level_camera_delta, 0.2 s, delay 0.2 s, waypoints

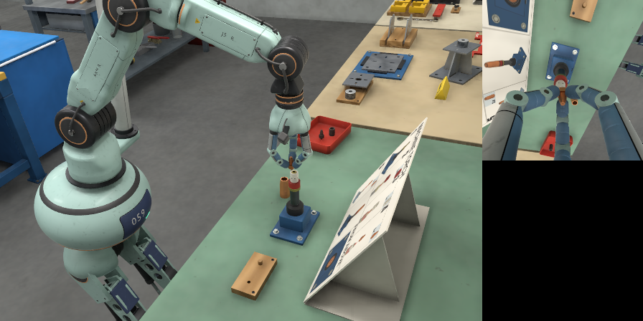R 66 591 873, 0 100 0, -72 0 69, 11, tips 0 -13 145, 11 6 145, -12 7 146. Base. Camera 803, -5 55 83, 100 9 0

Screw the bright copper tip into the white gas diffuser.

R508510512501475500489t500502499i496498498m504498498 B500500500
